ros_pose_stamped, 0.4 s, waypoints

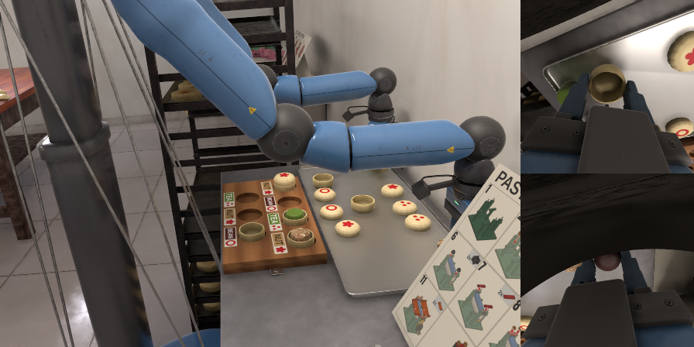R 625 -260 50, 0 0 -100, 0 -100 0, 39. L 610 211 45, 0 0 -100, -50 -87 0, 53. Base. Camera 242 -934 544, 3 91 -40, 100 -6 -7
right_pose: {position: {x: 0.6249, y: -0.2595, z: 0.0503}, orientation: {x: 1.000, y: 0.001, z: -0.001, w: 0.001}}
right_gripper: {position: 0.0395}
left_pose: {position: {x: 0.6096, y: 0.2105, z: 0.0449}, orientation: {x: -0.966, y: 0.257, z: -0.001, w: 0.002}}
left_gripper: {position: 0.0526}
base: {forward: 0.0000, left: 0.0000, turn_left: 0.000}

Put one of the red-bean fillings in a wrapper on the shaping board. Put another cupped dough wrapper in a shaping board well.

right_pose: {position: {x: 0.5549, y: -0.2286, z: 0.0811}, orientation: {x: 1.000, y: 0.001, z: -0.001, w: 0.001}}
right_gripper: {position: 0.0370}
left_pose: {position: {x: 0.5426, y: 0.1898, z: 0.0755}, orientation: {x: -0.966, y: 0.257, z: -0.001, w: 0.002}}
left_gripper: {position: 0.0496}
base: {forward: -0.0001, left: 0.0000, turn_left: 0.000}
